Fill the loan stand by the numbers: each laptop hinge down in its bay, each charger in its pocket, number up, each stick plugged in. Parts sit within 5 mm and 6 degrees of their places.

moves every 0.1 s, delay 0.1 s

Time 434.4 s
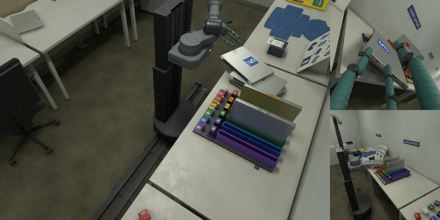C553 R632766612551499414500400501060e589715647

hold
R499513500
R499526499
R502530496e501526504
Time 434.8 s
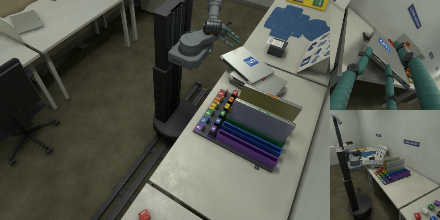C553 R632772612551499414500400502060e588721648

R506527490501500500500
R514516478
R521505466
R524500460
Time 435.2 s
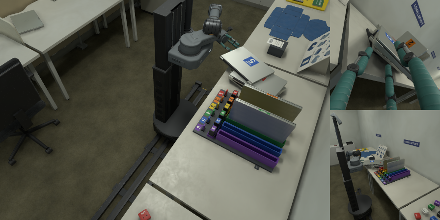C553 R638779602551499414500400501060e594725644

R523499463
R518499471
R512500479
R506500490e505500489
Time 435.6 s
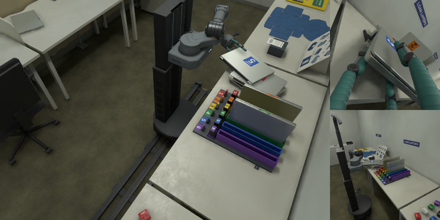C553 R646779589551499414500400501060e602723637

R502500497e501499493
Re500499499
hold
hold
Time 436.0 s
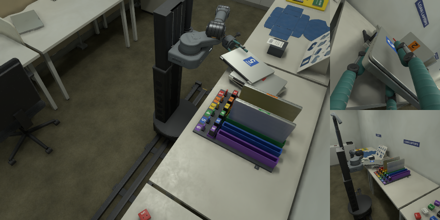C553 R646779588552500414500400501060e602723635

R500499500500500500460
R500500500500500500460
R500500500500500500460
R500500500500500500460
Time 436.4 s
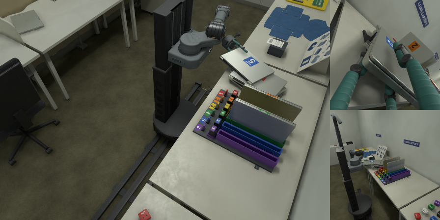C553 R646779588552500414500400501044e602723635

R500500500500500500460
R500500500500500500464
hold
hold
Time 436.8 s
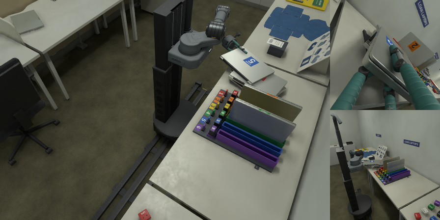C553 R646779588551500414500400501031e602723635

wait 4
R500499500
hold
hold
R500488500
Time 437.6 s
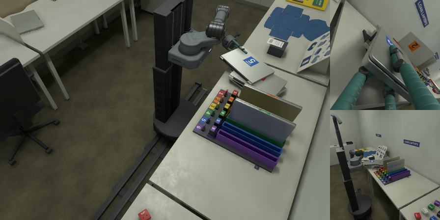C553 R646779588551500414500400500030e602723635

R501475499501500499500
R504460497503500497500
R508447493504500495500
R510442491503501494500
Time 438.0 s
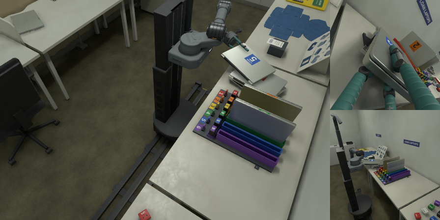C553 R649764588553510416497401487030e602702630

R510443490503503493500e507456479
R510444491504503492500e504458474
R512444491506501492500
R512444491506500492500
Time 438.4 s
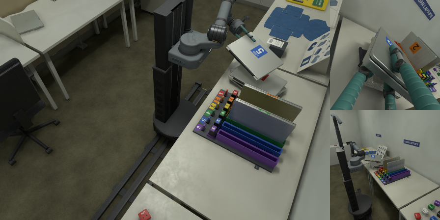C553 R654741584552518417487405471030e603678616

R512444491506501492500
R512446491506502492500
R513446492506501492500
R513446491507500491500
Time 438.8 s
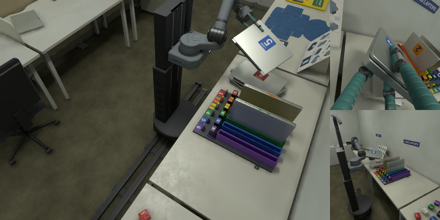C553 R659721580553526419478413457030e601660599

R514445490508500491500
R514446489508501491500
R515447489509501490500
R517448490510500488500
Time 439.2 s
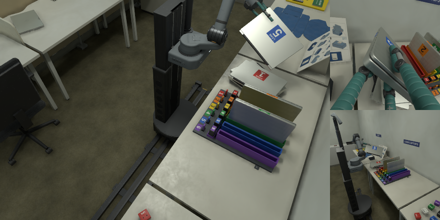C553 R665698576554536424467426441030e596649583

R517448488510500488500
R516454487510500488500
R516458487510500488500
R517464488510500488500
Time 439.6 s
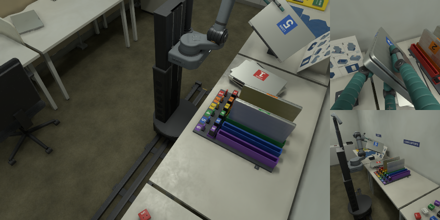C553 R673679571560545434456449426030e592645571

R516469486510501488500
R515475487511501488500
R515479486512501488500
R515484487512501488500
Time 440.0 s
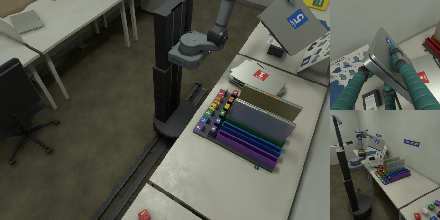C553 R680668565567549444450475418030e591644563

R515486487511502488500
R512489490508501490500
R508491493505501492500e500501488
R503494498502500495500
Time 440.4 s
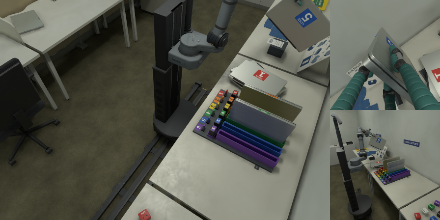C553 R687664559573550453446499416030e590644557

hold
hold
hold
R498495500498500497500
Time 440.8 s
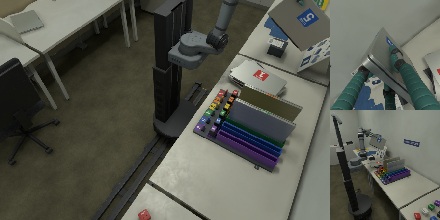C553 R687664559573550453446500416030e590644556

hold
R498495499498500497500 B500498500
B500493500
R498495500498500497500 B500486500
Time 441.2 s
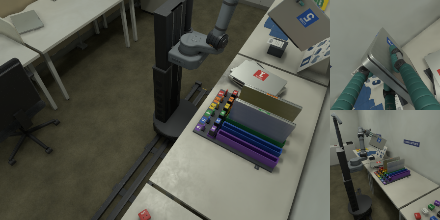C553 R687664558573549453446500416030e589644555

B500479500
B500472500
B500465500
B499459500
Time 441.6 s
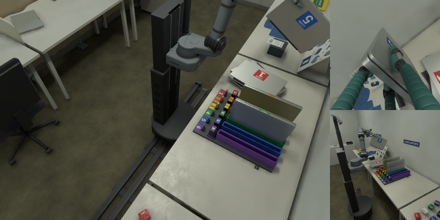C553 R682664550574549453446500416030e583644545

B499454500
B501448500
B501443501
B499439501
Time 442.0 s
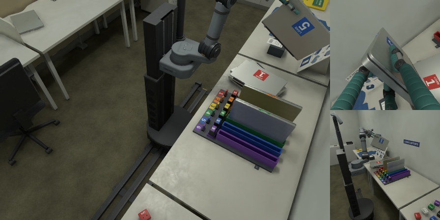C553 R670664533574549453446500416030e571644527

R497494499498500497500 B499436500
R496494501 B500433500
B500431500
B500430500
